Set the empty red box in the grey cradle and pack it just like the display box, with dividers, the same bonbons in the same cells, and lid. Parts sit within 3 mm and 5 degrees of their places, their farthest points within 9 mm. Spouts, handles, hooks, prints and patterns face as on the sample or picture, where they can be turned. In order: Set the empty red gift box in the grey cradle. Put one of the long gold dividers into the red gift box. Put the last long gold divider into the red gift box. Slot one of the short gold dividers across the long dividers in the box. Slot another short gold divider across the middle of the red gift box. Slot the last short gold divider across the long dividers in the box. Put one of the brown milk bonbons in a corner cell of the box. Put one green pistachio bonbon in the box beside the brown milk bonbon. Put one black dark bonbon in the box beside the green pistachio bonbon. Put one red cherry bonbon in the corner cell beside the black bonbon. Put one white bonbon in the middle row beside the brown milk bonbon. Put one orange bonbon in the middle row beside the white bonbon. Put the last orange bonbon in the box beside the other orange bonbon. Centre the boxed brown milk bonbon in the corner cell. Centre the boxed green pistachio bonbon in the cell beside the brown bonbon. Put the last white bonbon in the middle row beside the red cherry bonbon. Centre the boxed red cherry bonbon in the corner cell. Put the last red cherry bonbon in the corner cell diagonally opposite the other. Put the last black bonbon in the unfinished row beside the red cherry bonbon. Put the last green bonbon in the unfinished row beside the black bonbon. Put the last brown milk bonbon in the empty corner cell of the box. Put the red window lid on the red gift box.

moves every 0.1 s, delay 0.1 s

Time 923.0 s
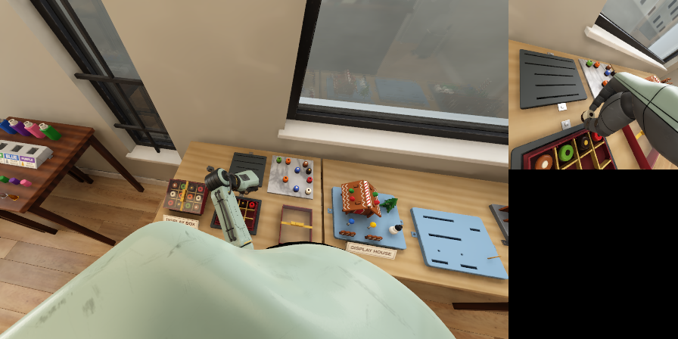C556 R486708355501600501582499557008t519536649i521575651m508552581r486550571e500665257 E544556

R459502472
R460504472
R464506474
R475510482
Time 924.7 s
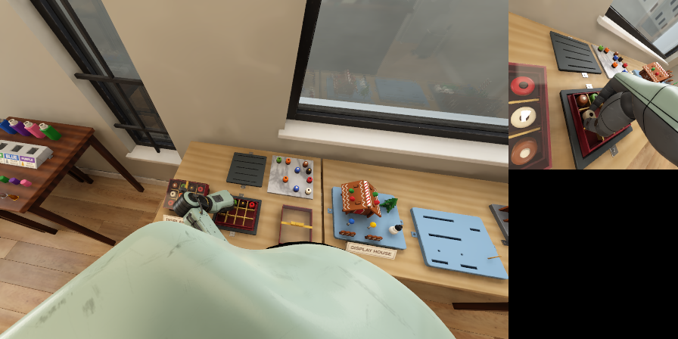C556 R465718341499600500582500557008t519536649i521575651m508552581r486550571e498665253 E544556

hold
Rt501505499i501494499
Rt500502500i500498500
Rt500499500i500501500
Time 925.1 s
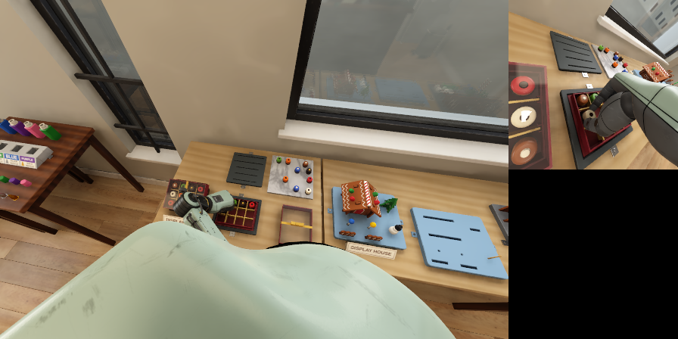C556 R465718341499600500582500557009t519535649i521575651m508552581r486550571e498665253 E544556

hold
hold
Rt500499500i500501500
Rt500497500i499504500
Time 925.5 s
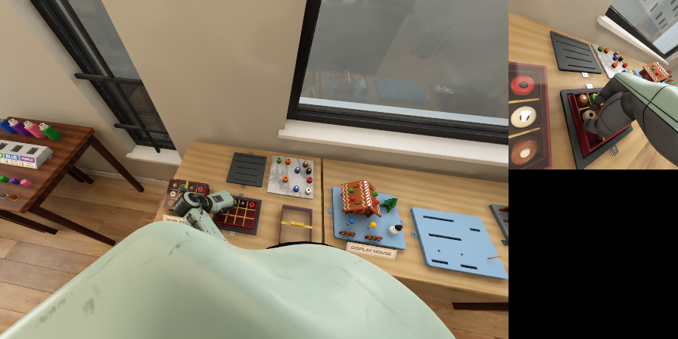C556 R465718341499600500582500557012t519533649i521576651m508552581r486550571e498665253 E544556

Rt501494499i499508499m500500503r500499502
Ri499508499m500499504r500499505
Rt500499500i499507499m500498504r500499506
R500498500t500502500i500501500m500499504r500500505
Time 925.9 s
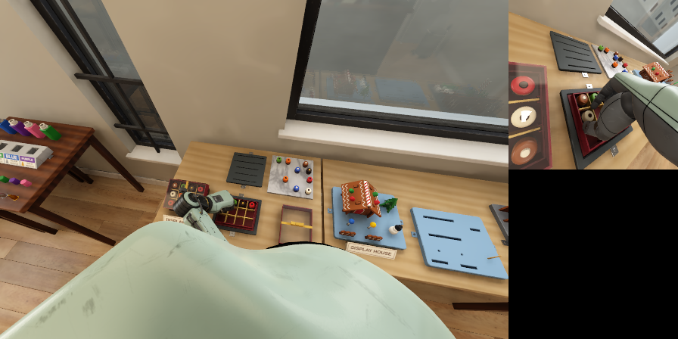C556 R465718341499600500582500557020t520529648i520584650m508551585r487548576e498665253 E544556

R500490500i500498500r500500503
R503481501m500501502r500500502
R515478508i500498500m500501502
R530480516
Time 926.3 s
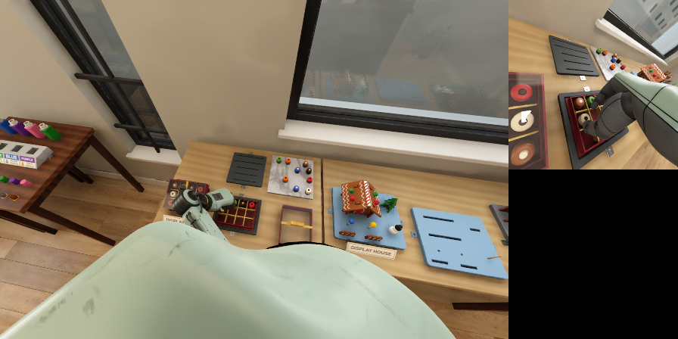C556 R468712342499600500582500557017t520531648i520582650m508551587r487548579e498665254 E544556

R539486521m499501502
R543492523i500499500
R544497524
R544498524
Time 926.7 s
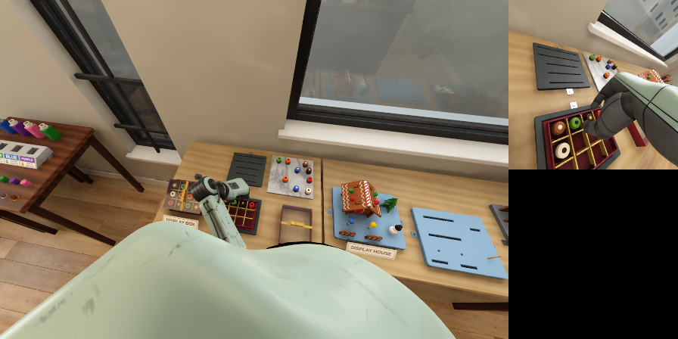C556 R486707352499600499582501557017t520531648i520582650m508552589r487548579e501665255 E544556

R544498524
R545499524
R545500524
R545501524
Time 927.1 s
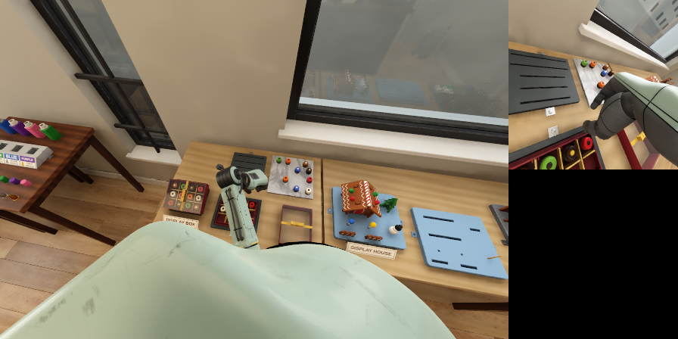C556 R506707362499600499582502557017t520531648i520582650m508552589r487548579e504665259 E544556

R544501524501500498500
R544501524
R544502524
R544503524
